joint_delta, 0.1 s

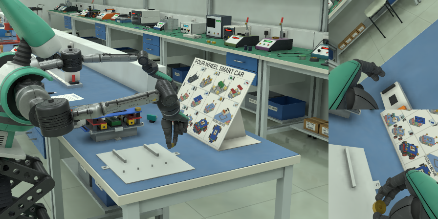R joints 112 94 -85 86 119 -77 -56, 484 -499 65, 0 0 -100, 67 74 0, 17, tips 15 30 124, 24 63 126, 6 62 125, -10 42 56, -22 42 51. L joints 114 19 -100 43 85 -55 25, 798 164 40, 0 0 -100, -100 5 0, 89, tips 15 5 124, 24 -99 125, 6 -99 125, -10 -40 66, -22 -39 60. Torso joints 114. Base. Camera -175 -1779 583, 43 86 -27, 89 -45 -1

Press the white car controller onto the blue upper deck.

R505457528529526437460485t501511497i499494499m500496499r499500500l501500500 L499499500499500500499499t500500500i500500500m500500500r500500499l501500500 B500500500
